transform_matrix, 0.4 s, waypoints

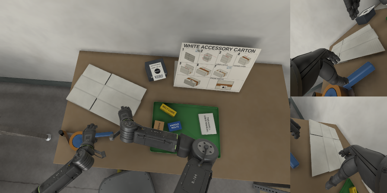R 487 -183 174, 0 0 -100, 100 0 0, 81, tips 13 -10 103, 18 89 104, 3 90 105, -11 90 102, -24 88 86. L 473 -14 114, 20 -4 -98, -95 22 -21, 55, tips 13 -6 105, 18 -73 106, 3 -73 105, -10 -74 102, -23 -75 92. Base. Camera 281 -232 1066, 31 -10 -95, -31 -95 0
right matrix: 0.000 1.000 -0.002 0.487 1.000 0.000 0.000 -0.183 0.000 -0.002 -1.000 0.174; gripper: 0.081; thumb: 0.013 -0.010 0.103; index: 0.018 0.089 0.104; middle: 0.003 0.090 0.105; ring: -0.011 0.090 0.102; little: -0.024 0.088 0.086
left matrix: -0.220 -0.954 0.204 0.473 -0.975 0.216 -0.042 -0.014 -0.004 -0.208 -0.978 0.114; gripper: 0.055; thumb: 0.013 -0.006 0.105; index: 0.018 -0.073 0.106; middle: 0.003 -0.073 0.105; ring: -0.010 -0.074 0.102; little: -0.023 -0.075 0.092
base: 0.000 0.000 0.000

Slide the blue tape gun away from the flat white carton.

right matrix: 0.000 1.000 -0.001 0.486 1.000 0.000 -0.001 -0.183 -0.001 -0.001 -1.000 0.174
left matrix: -0.220 -0.954 0.204 0.473 -0.976 0.216 -0.042 -0.013 -0.004 -0.208 -0.978 0.033; ring: -0.010 -0.073 0.102; little: -0.023 -0.076 0.091
